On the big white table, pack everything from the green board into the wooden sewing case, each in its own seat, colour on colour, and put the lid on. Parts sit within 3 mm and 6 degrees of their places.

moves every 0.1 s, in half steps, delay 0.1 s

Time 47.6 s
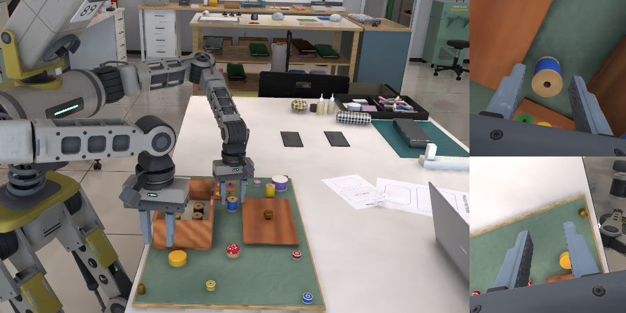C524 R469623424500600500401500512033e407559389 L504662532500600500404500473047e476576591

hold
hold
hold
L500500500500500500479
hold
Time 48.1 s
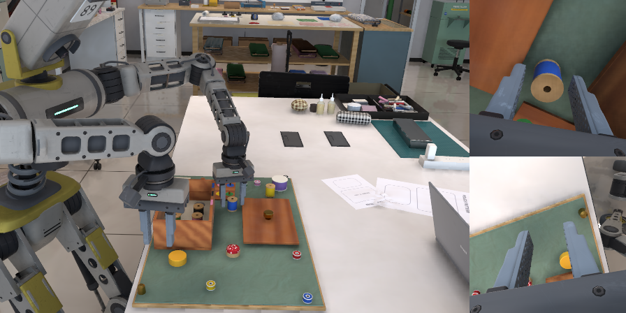C524 R469623424500600500401500512033e407559389 L504664532500600499404500473042e477577591

hold
L500500500500500500493
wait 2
L500482500500500500504
L498462501
L493442498500502500500e491476511
L487428498500504500500e487468512
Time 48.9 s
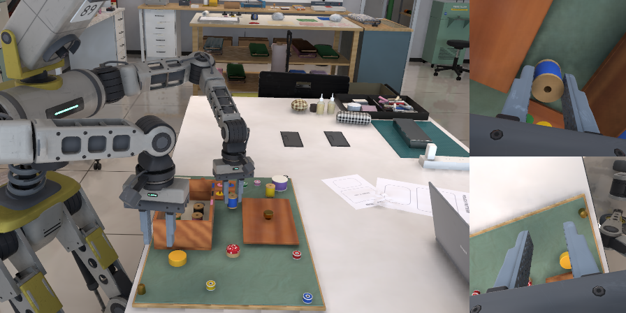C524 R469623424500600500401500512033e407559389 L504660532500600499404500473029e476576592

Re499496502 L479414498502508499500e485470519
L465412496502512501500e481476520
L443436492501518502500e483482520
L426468489501524502500
L426492491500522500500
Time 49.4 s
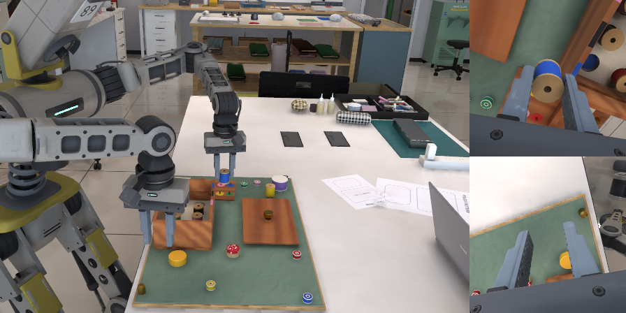C524 R469623424500600500401500512033e407558389 L496640530500600500402500482029e471569597

L437506492500518500500
L456510493501514502500
L472506496501510502500
L485502498
hold
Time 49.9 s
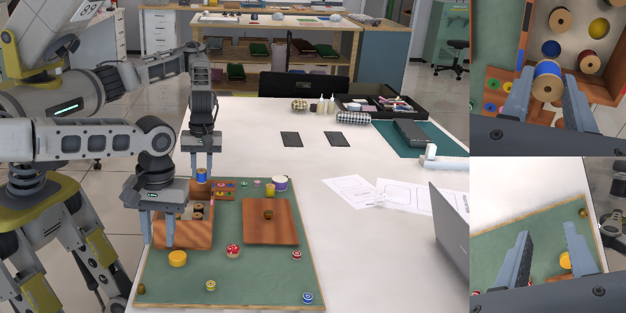C524 R469623424500600500401500512033e407558389 L481639528500600500400500498029e470569598

hold
hold
L500522500
L500546500
L500564500498500499500
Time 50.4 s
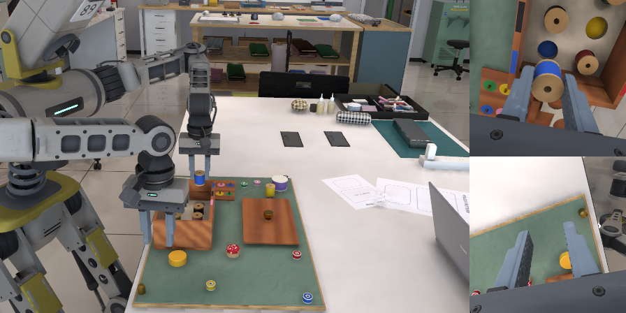C524 R469623424500600500401500512033e407558389 L481643528499600500400499498029e471570598

L500570500e510516491
L500564500e512512486
L500550500e510518486
L500532500e505526494
L500518500e501522498
